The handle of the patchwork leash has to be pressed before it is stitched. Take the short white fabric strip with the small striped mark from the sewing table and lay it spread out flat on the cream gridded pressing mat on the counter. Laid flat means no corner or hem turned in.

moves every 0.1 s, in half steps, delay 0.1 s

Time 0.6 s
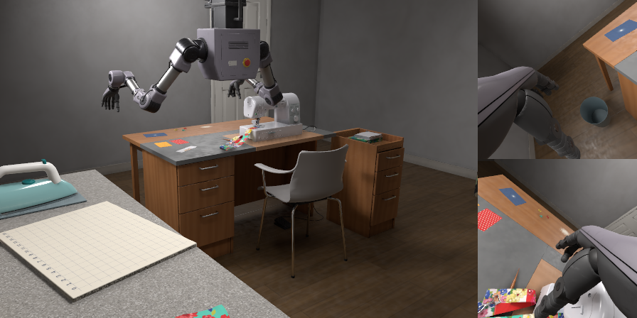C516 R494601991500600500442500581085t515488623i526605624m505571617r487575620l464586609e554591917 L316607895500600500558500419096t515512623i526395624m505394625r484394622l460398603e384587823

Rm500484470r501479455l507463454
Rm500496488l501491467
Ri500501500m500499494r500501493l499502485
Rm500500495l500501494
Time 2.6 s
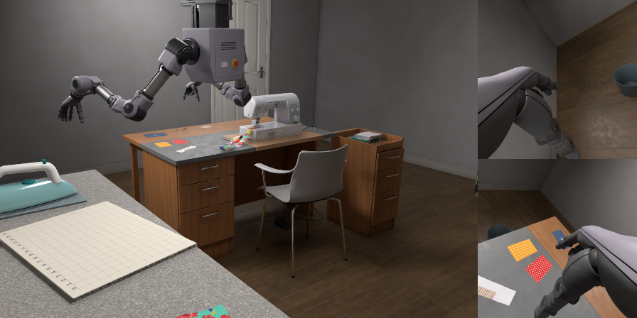C516 R424601957500600500418500557072t515488623i526605625m505544574r489540566l473538559e506591907 L289607806500600500582500443096t515512623i526395624m505394625r484394622l460398603e378587761

hold
hold
R499520493t500501500i500498500
R497544483500498500500t500504501i500495501
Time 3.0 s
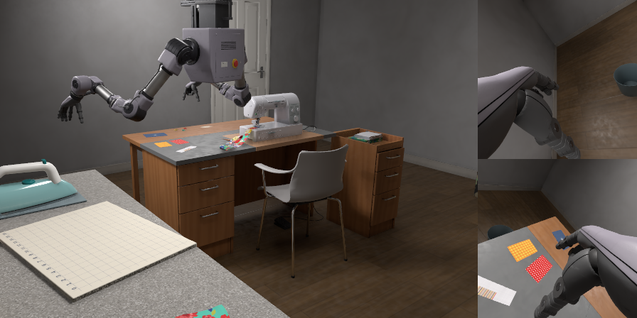C516 R424601957500600500418500557072t515488623i526605625m505544574r489540566l473538559e506591907 L289607806500600500582500443096t515512623i526395624m505394625r484394622l460398603e377587761

R494574472t500508501i499493501
R493592467500496500500t500510501i499491501
R495602466500496500500t500511500i499490500
R494600469500496500500t500510500i499490500
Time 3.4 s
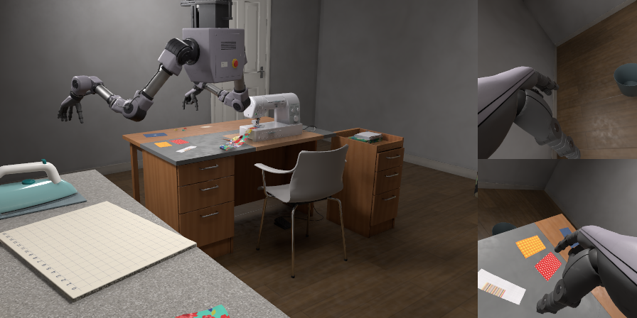C516 R423617951500600500417500555057t515498624i525595626m505544574r489540566l473538559e505597896 L288607806500600500582500443096t515512623i526395624m505394625r484394622l460398603e377587761

R496602470500496500500t500510500i499490500
R494604472500496500500t500510500i499490500
R494604472501496501500t500511500i499489500
R494604475501496501500t500511500i499489500
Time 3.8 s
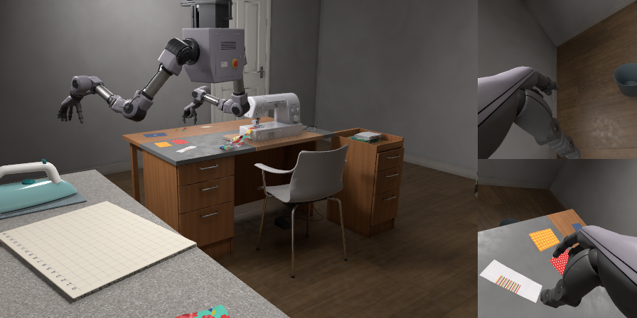C516 R422639945500600500415501553037t515510624i524582626m505544574r489540566l473538559e503602882 L289607806500600500582500443096t515512623i526395624m505394625r484394622l460398603e377587761

R496604476t500509500i499489500
R497600480500496500500t500508500i500495500
R497582483t500499500i500498500
R497562489t500506499i499490498m500500499r500500499l500500499
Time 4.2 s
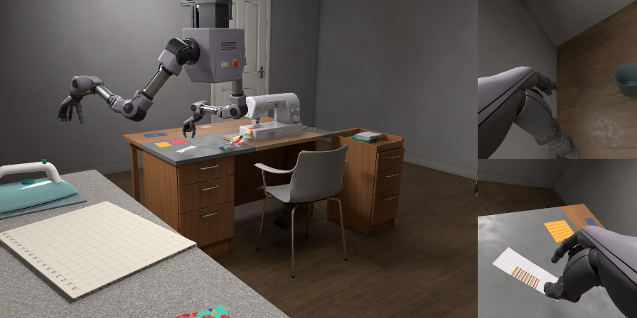C516 R421661940500600499413501550021t515521624i523571626m505544574r489540566l473538559e500604874 L289607806500600500582500443096t515512623i526395624m505394625r484394622l460398603e377587761

R499532496t499500500i500498500m500499500l500499500
Rt500503500m500500501l500500501
Rm500500501l500500501
Rr500500501
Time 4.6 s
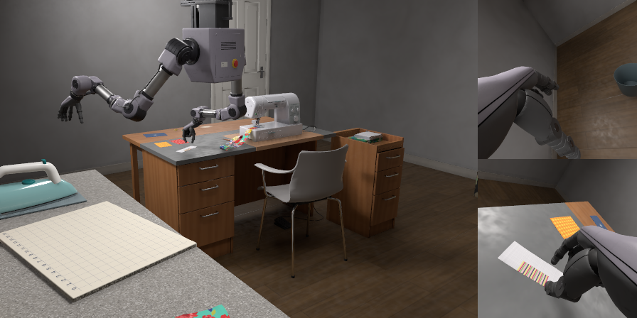C516 R421666939500600500413500550018t515523624i522568626m505543574r489540566l473537560e498605872 L289607806500600500582500443096t515512623i526395624m505394625r484394622l460398603e377587761

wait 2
R490508501
R483518503
R476534504
R479544504
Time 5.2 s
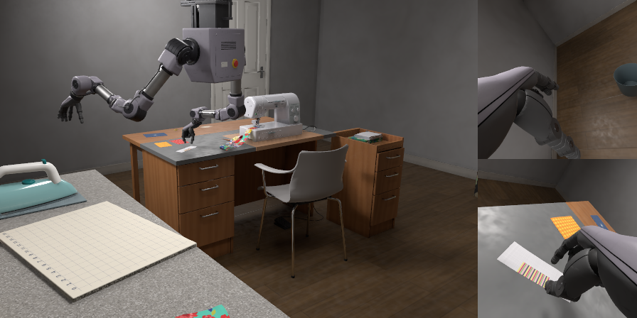C516 R419668940500600500413500550017t515524624i522569626m505544575r489540566l473537560e496605873 L289607806500600500582500443096t515512623i526395624m505394625r484394622l460398603e377587761

R486544503
R496534501
R501526501
R501520501
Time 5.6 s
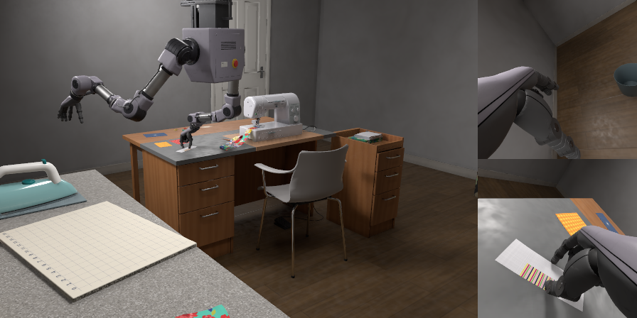C516 R416677940500600500413500550017t515524624i522569626m505544575r489540566l473537560e491605874 L288607806500600500582500443096t515512623i526395624m505394625r484394622l460398603e377587761

hold
Rt499503500
R506518494i500503500
Rt498505500
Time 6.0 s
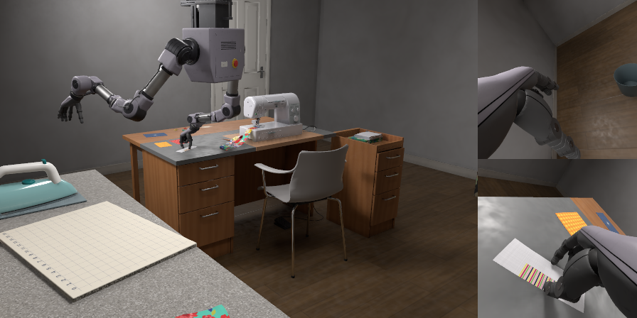C516 R415677941500600500413500550019t516521624i522567625m505544575r489540566l473537560e490604874 L288607806500600500582500443096t515512623i526395624m505394625r484394622l460398603e378587761

R506516494i500504501
R506510494t499504500i500499500m500500499r500500499l500500499
R504506496t500508499i500493499m500500497r500500497l500500498
R504504496t500511497i499488497l500500497
Rt501511497i499489497m500500497r500500497
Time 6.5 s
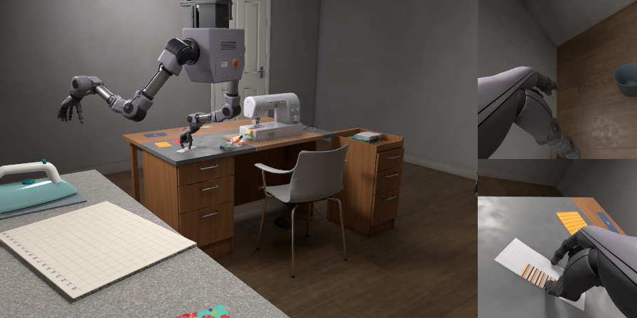C516 R416677941500600499413501550013t515525624i522564625m505544573r489540564l473538558e490605874 L289607806500600500582500443096t515512623i526395624m505394625r484394622l460398603e377587761

Rt501508498m500500497r500500497l500500498
Ri500497499m500500497r500500497l500500498
Rt500503500i500498500m500500497r500500497l500500498
Rt500503500i500497500m500500497r500500497l500500498
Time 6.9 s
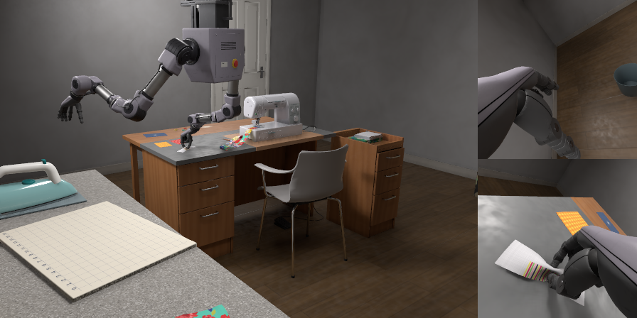C516 R416677940500600500413500550000t516535622i521556622m505544569r489540561l473538556e490605874 L289607806500600500582500443096t515512623i526395624m505394625r484394622l460398603e377587761

R500498500t500503500i500497500m500500497l500501498
R500486500t500504499i500496499m500500497r500501497l500501498
R500470500t500504499i500496499m500500497l500501498
R501452499m500501498l500501498
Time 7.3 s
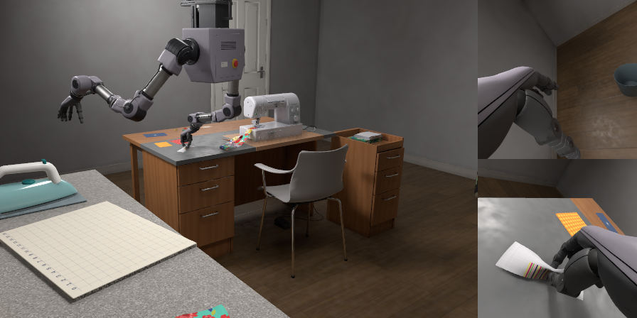C516 R416675940500600500413500550000t516537622i521553622m505544565r488541557l473538553e491605874 L288607806500600500582500443096t515512623i526395624m505394625r484394622l460398603e377587761

R504434496t500503500m500501498r500501499
R507414493t501504499i500497499r500502499l500501499
R510402487i500496499l500501499
R513396482
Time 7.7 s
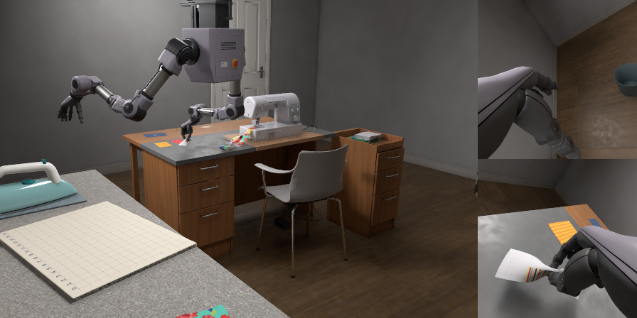C516 R417660939500600500413500550000t516538622i521553623m505545563r488543556l472540551e495605872 L289607806500600500582500443096t515512623i526395624m505394625r484394622l460398603e377587761

R517398477t500504499
R521396473t500505499i500496499
R524400470
R526402466i500495499
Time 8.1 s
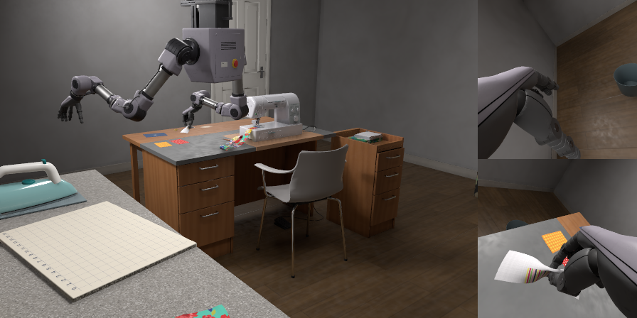C516 R421638934500600500414500550000t515538622i521552623m505545563r488543555l472540551e501605870 L289607806500600500582500443096t515512623i526395624m505394625r484394622l460398603e377587761

R527402462t501506499i500494498
R528406461
R530410459t501507498i500494497
R526428466i500493497
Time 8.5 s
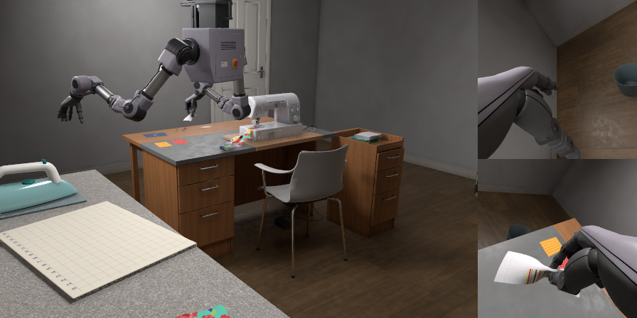C516 R427618926500600501414499550000t515538623i521552624m505545563r488543555l472540551e504605869 L288607806500600500582500443096t515512623i526395624m505394625r484394622l460398603e377587761

R520450475
R510472487
R503490494
hold
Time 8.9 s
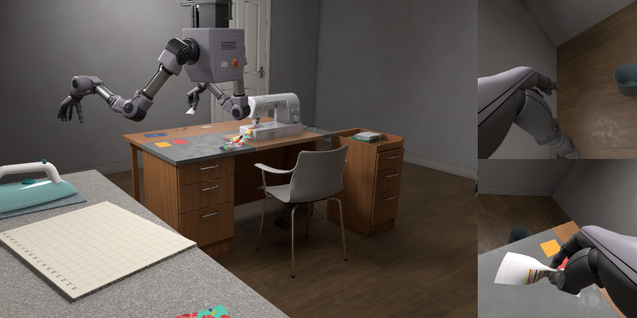C516 R431609922500600500413500550000t515539623i521553624m505545563r488543555l472540551e504605868 L289607806500600500582500443096t515512623i526395624m505394625r484394622l460398603e377587761

hold
hold
hold
B496502505
B488505513
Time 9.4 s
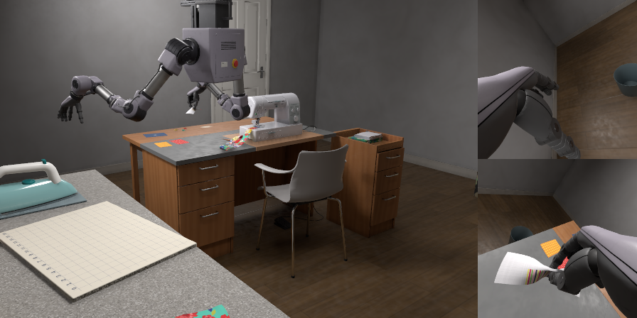C516 R430609922500600500413500550000t515539623i521553624m505545563r488543555l472540551e503605868 L289607806500600500582500443096t515512623i526395624m505394625r484394622l460398603e377587761

B479510523
B471514533
B463518542
B456520549
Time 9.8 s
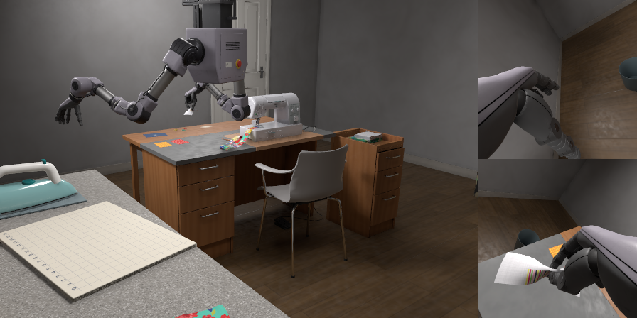C516 R427609909500600500410500543000t515539623i521553624m505545563r488543555l472540551e504605862 L295607783500600500586500450096t515512623i526395624m505394625r484394622l460398603e385587748

B450522556
B443524563
B439526567
B436528571
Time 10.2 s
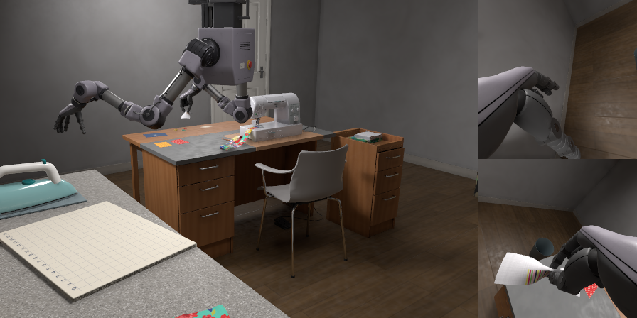C516 R424609880500600500404500527000t515539623i521553624m505545563r488543555l472540551e507605848 L315607733500600500594500465096t515512623i526395624m505394625r484394622l460398603e408587716

B435528572
B434528573
B434528574
B437527571
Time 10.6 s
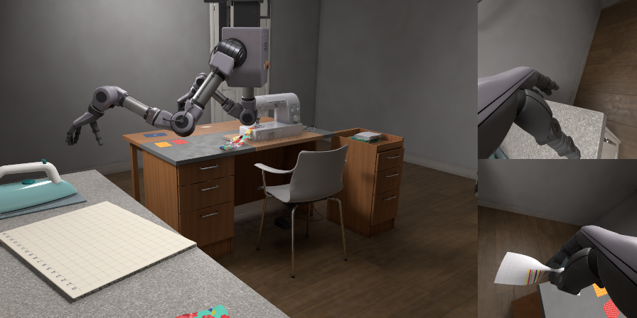C516 R427609844500600500400500506000t515539623i521553624m505545563r488543555l472540551e515605830 L351607677500600500599500485096t515512623i526395624m505394625r484394622l460398603e446587680

B439526568
B444524563
B450522556
B456520550
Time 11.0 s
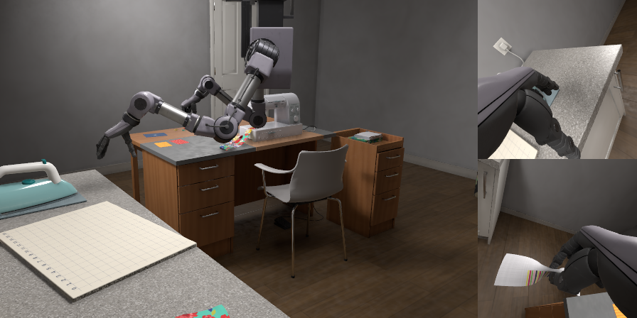C516 R437609812501600500401501487000t515539623i521553624m505545563r488543555l472540551e525605815 L394607634500600500600500505096t515512623i526395624m505394625r484394622l460398603e487587655

B462518543
B470514534
B479510523
B487506514
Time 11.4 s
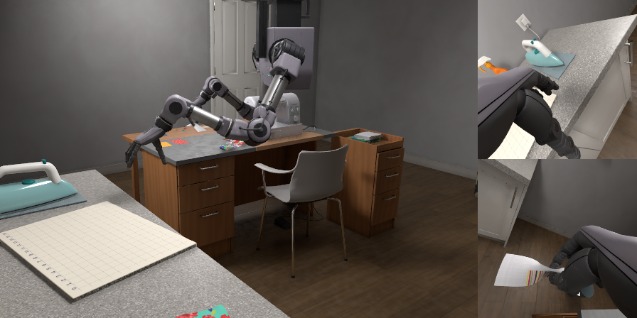C516 R445609794500600500403500476000t515539623i521553624m505545563r488543555l472540551e534605807 L424607612500600500599500516096t515512623i526395624m505394625r484394622l460398603e516587643

B497503506
B504504507
B511508514
B517514523
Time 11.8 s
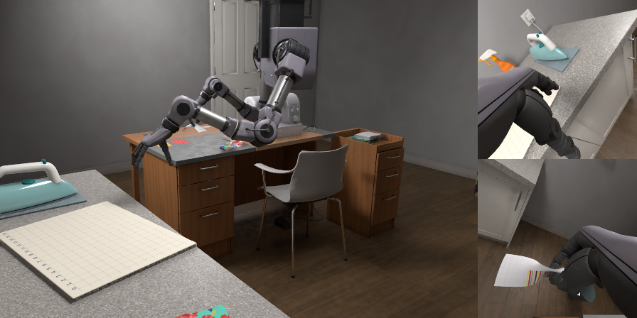C516 R444609790500600500404500473000t515539623i521553624m505545563r488543555l472540551e535605805 L428607608500600500598500519096t515512623i526395624m505394625r484394622l460398603e522587640

B523520532
B528526541
B533531549
B538536556
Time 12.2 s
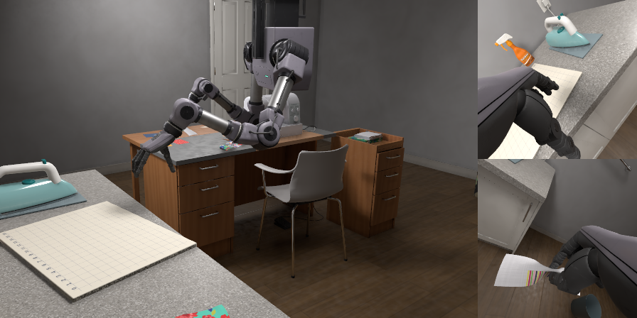C516 R432609768500600500407500463000t515539623i521553624m505545563r488543555l472540551e522605794 L434607584500600500596500529096t515512623i526395624m505394625r484394622l460398603e524587629

B542540562
B545542567
B549546573
B550548574
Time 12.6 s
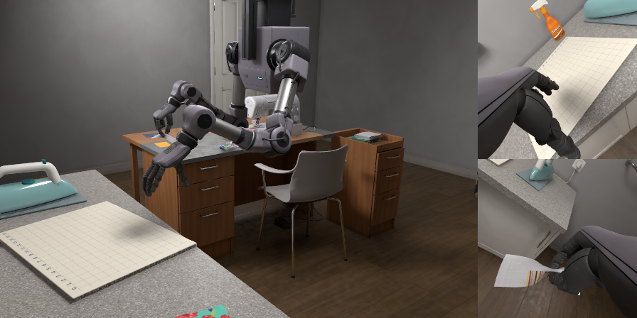C516 R415609723500600500416500446000t515539623i521553624m505545563r488543555l472540551e499605767 L452607544500600500589500546096t515512623i526395624m505394625r484394622l460398603e531587605

B551550576
B552551578
B553551580
B552549577
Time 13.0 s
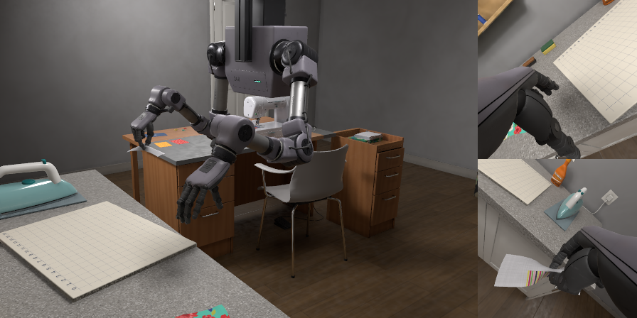C516 R406609667500600500430500429000t515539623i521553624m505545563r488543555l472540551e478605729 L482607500500600500576500565096t515512623i526395624m505394625r484394622l460398603e545587578

B550548575
B547545570
B544542566
B542539562
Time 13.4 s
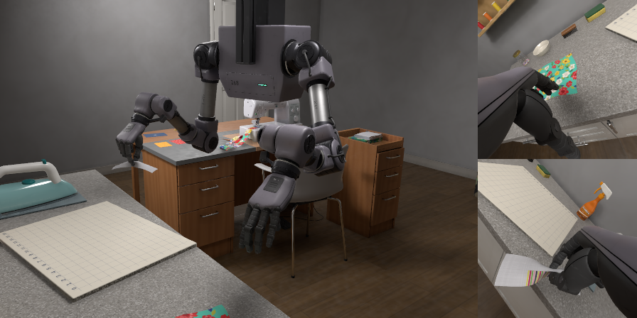C516 R409609613500600500447500415000t515539623i521553624m505545563r488543555l472540551e466605688 L519607466500600500560500580096t515512623i526395624m505394625r484394622l460398603e565587556

B539536557
B534531549
B528525540
B522519532
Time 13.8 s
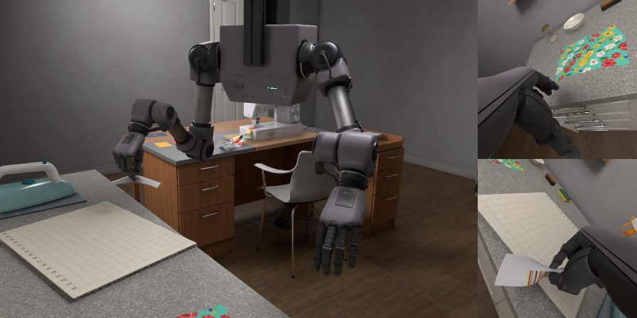C516 R419609573500600500461500408000t515539623i521553624m505545563r488543555l472540551e464605655 L551607446500600500547500588096t515512623i526395624m505394625r484394622l460398603e583587542

B516514523
B510509514
hold
hold
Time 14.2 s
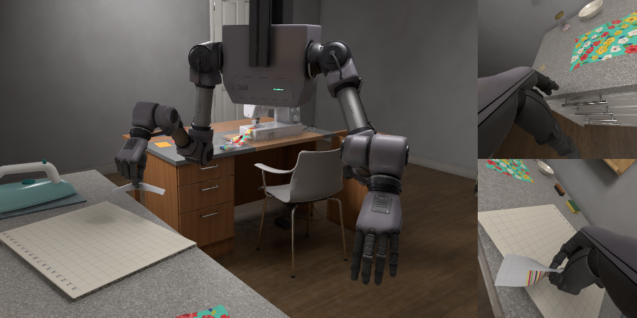C516 R425609559500600500466500406000t515539623i521553624m505545563r488543555l472540551e464605641 L564607441500600500541500591096t515512623i526395624m505394625r484394622l460398603e592587537

hold
hold
hold
hold
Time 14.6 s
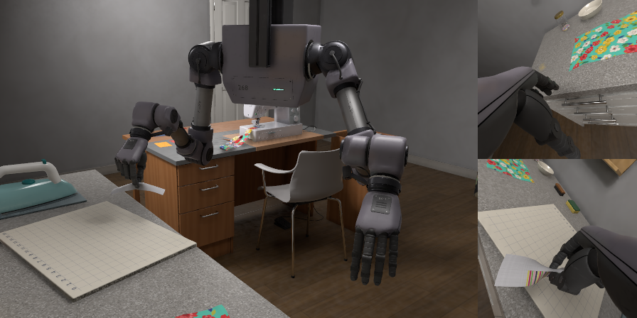C516 R424609560500600500466500406000t515539623i521553624m505545563r488543555l472540551e464605641 L564607441500600500541500591096t515512623i526395624m505394625r484394622l460398603e592587537

hold
R492502483
R483504463
R475508440
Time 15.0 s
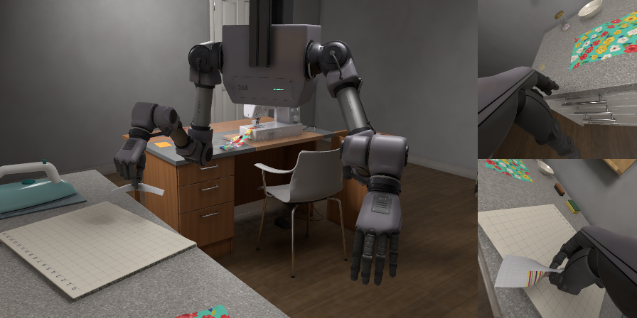C516 R423609558500600500466500406000t515539623i521553624m505545563r488543555l472540551e464605640 L564607441500600500541500591096t515512623i526395624m505394625r484394622l460398603e592587537

R468514428
R465518422
R464522421
R466530423
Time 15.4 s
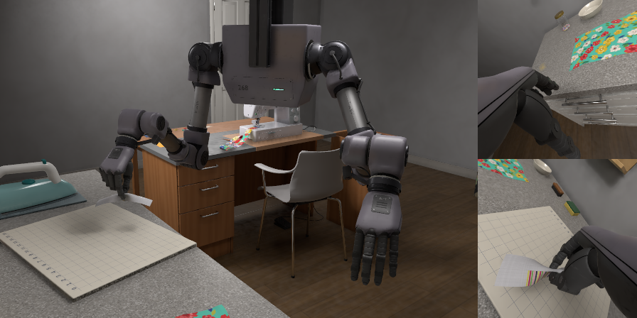C516 R417612543501600500466501406000t515539623i521553624m505545563r488543555l472540551e461604626 L564607441500600500541500591096t515512623i526395624m505394625r484394622l460398603e592587537

R466540426
R471552433
R475560443
R483562463
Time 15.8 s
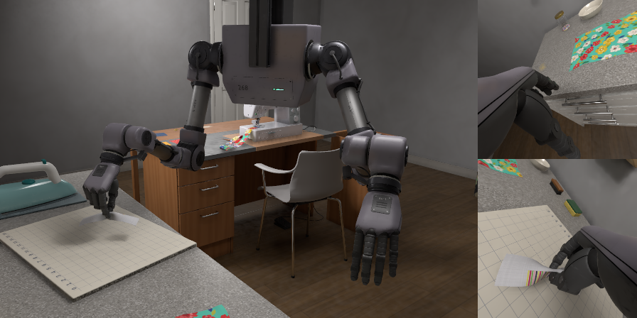C516 R410621528501600501466501406000t515539623i521553624m505545563r488543555l472540551e458602614 L564607441500600500541500591096t515512623i526395624m505394625r484394622l460398603e592587537

R489556477
R496548490
R499536496
R500518500t501502499i500497499m500500503r500499502l500499502
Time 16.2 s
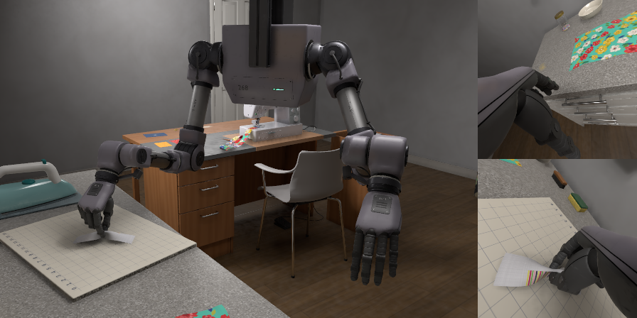C516 R408632523500600500466500406000t515539623i521553624m505545563r488543555l472540551e458601611 L564607441500600500541500591096t515512623i526395624m505394625r484394622l460398603e592587537

Rt500495501i500505501m500499506r500497506l500499504
Rt500491502i501511502m500499510r500498506l501498508
R500502500t500490502i501512502m500499508r500498507
Rt500494501i500507501m500500505r500499506
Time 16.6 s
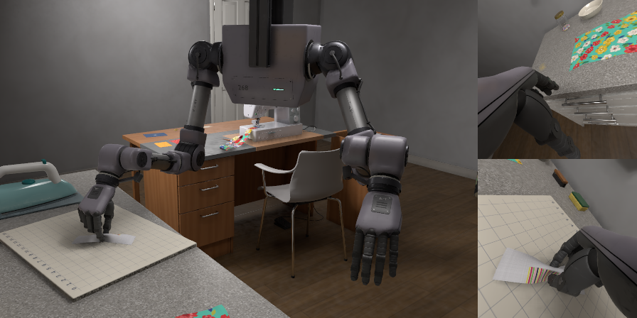C516 R408634523500600500466500406004t515533624i522560625m505543571r489541561l473538557e458602612 L564607441500600500541500591096t515512623i526395624m505394625r484394622l460398603e592587537

hold
Rl500500501
hold
hold
R500488500t500499500i500501500
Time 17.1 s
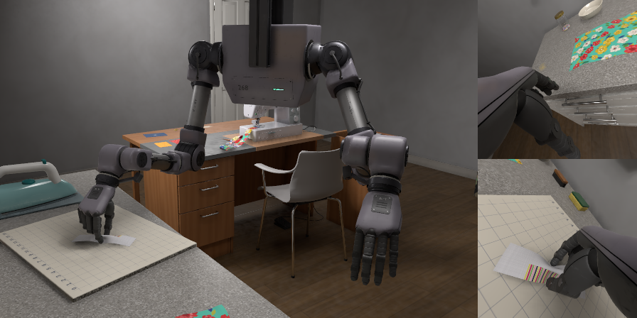C516 R408634523500600500466500406010t515529625i522564626m505543574r489540566l473538560e458602612 L564607441500600500541500591096t515512623i526395624m505394625r484394622l460398603e592587537

R501478501t500495500i500505500
R500472503
R501476507
R504484518
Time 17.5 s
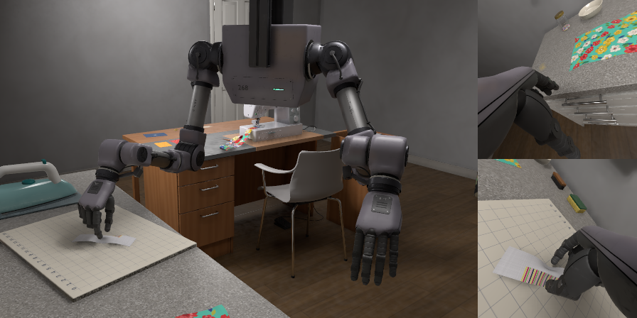C516 R408629524500600500466500406016t515525625i522568626m505543574r489540566l473538560e458601612 L564607441500600500541500591096t515512623i526395624m505394625r484394622l460398603e592587537

R506496528
R506508525
R503516514
R501522504
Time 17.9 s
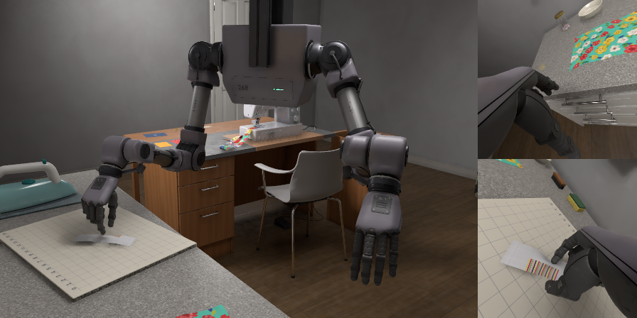C516 R409629529500600500466500406017t515524624i522569626m505543574r489540566l473538560e458602616 L564607441500600500541500591096t515512623i526395624m505394625r484394622l460398603e592587537

R500526503
R501526501
R500524500
R500514500
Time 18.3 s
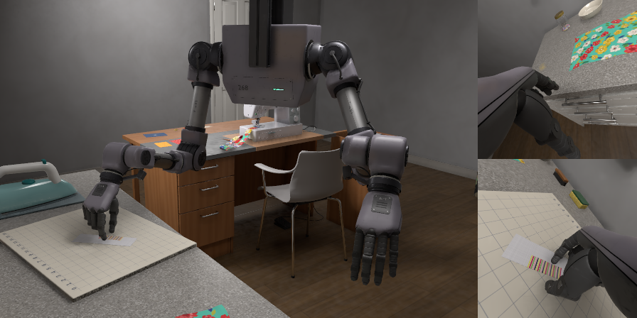C516 R409634529500600500466500406017t515524625i522568625m505543574r489540566l473538560e459603618 L564607441500600500541500591096t515512623i526395624m505394625r484394622l460398603e592587537

hold
Rt501501500
Ri500503501
Rt501501500
hold
Ri500504501
Rt501502500
hold
Ri500505501
Rt502502500
hold
R503510503t502500500i501507501
R503492503t502496500i501511501
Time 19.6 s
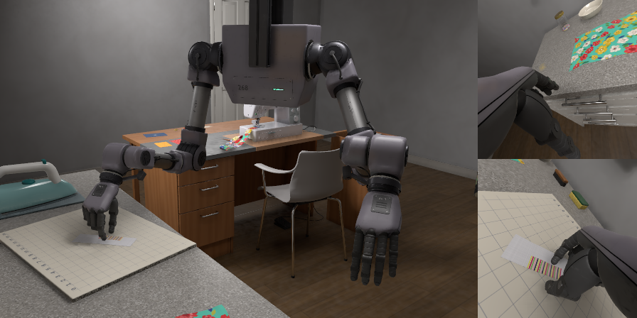C516 R409634529500600499467499406016t515524624i522567625m505543574r489540566l473538560e459603618 L564607441500600500541500591096t515512623i526395624m505394625r484394622l460398603e592587537

R504470507t502499500i501508501
R507438513t500496500i501506500
R511418526t499494500
R518418541t498490500i500504499
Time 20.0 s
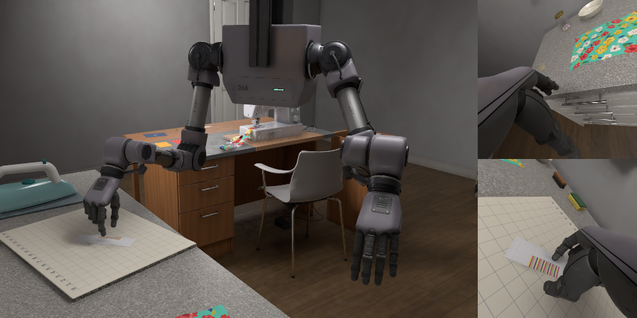C516 R410628530500600500466500406023t517522624i523576626m505543574r489540566l473538560e459603618 L564607441500600500541500591096t515512623i526395624m505394625r484394622l460398603e592587536

R527424555t499489500i501506500
R532436564t500489500i501509500
R535446567t500489500i501510500
R532460561t500489500i501511500
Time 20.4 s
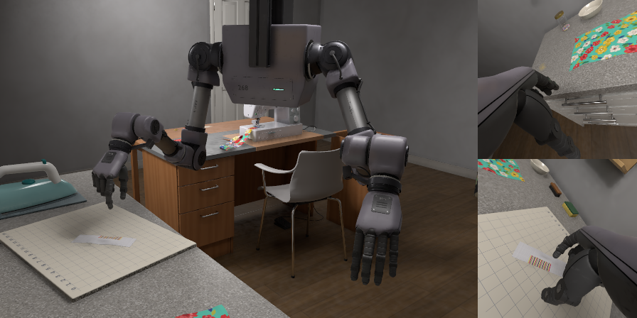C516 R415612541500600500466499406039t515510625i524584626m505544574r489540566l473538560e459604623 L564607441500600500541500591096t515512623i526395624m505394625r484394622l460398603e592587536

R522474545t500489500i501511500
R511488526t500489500i501511500
Rt500489499i501510499
hold
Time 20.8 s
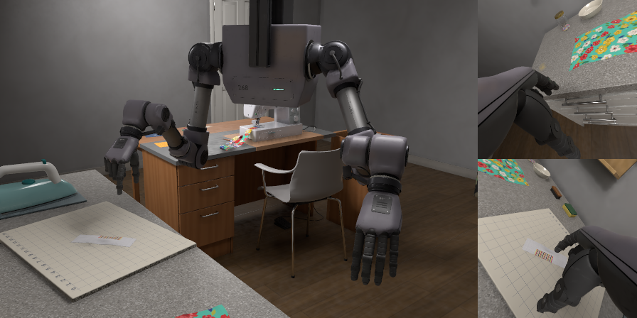C516 R420605551500600500466500406061t515495625i525599626m505544574r489540566l473538560e460605629 L564607441500600500541500591096t515512623i526395624m505394625r484394622l460398603e592587536

hold
hold
hold
hold
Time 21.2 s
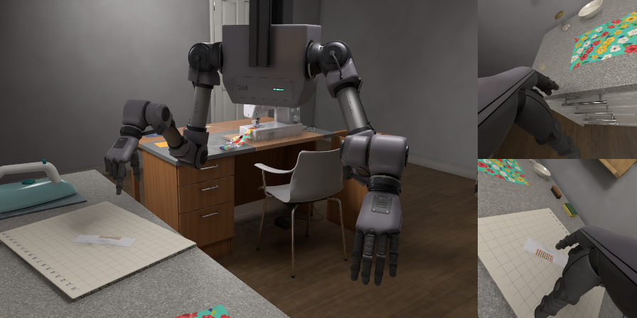C516 R420606551500600500466500406071t515488623i526605625m505544574r489540566l473538560e460605629 L564607441500600500541500591096t515512623i526395624m505394625r484394622l460398603e592587537

hold
hold
hold
hold
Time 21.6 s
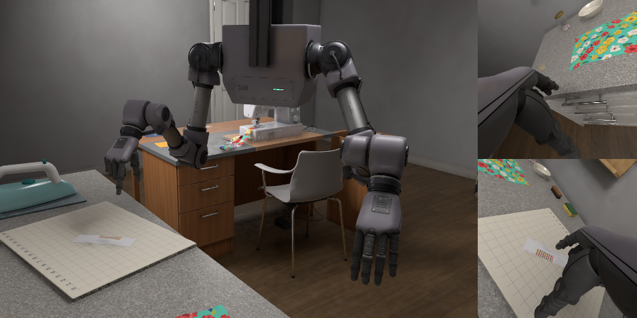C516 R420606551500600500466500406071t515488623i526605625m505544574r489540566l473538560e460605629 L564607441500600500541500591096t515512623i526395624m505394625r484394622l460398603e592587537

hold
hold
hold
hold
